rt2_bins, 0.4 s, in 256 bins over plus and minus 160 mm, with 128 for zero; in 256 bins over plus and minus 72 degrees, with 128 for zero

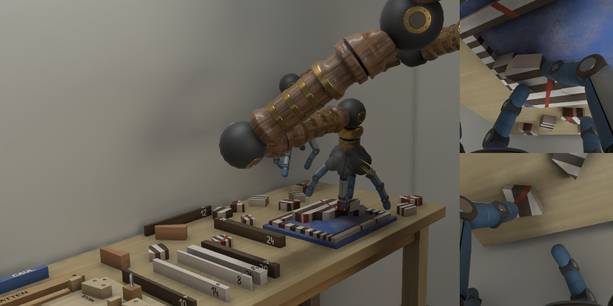R 804 -99 106, 5 -8 -100, 83 56 0, 67, tips 0 -44 179, 146 0 158, 0 43 179, -146 0 157. L 462 12 76, 22 -20 -95, -45 84 -28, 29, tips 0 22 179, 116 0 177, 0 -27 179, -116 0 177. Base. Camera -682 1307 590, 78 -59 -21, -61 -79 -4

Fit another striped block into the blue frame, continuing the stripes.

0 128 128 128 128 128 128 167 128 128 128 128 128 128 128 128 128 128 128 128 129 128 110 128 128 128 237 128 128 128 128 128 128 128 128 128 128 128 128 128 128 128
